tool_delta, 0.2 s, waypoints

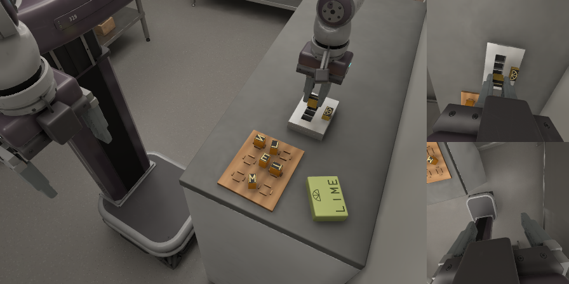R -212 340 239, 0 100 0, -53 0 -85, 94. L 207 501 504, 1 100 -1, 86 -1 -51, 21. Camera 577, -4 79 61, 100 5 0

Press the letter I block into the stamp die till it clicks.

R500500500500500500500 L499500501500500500479
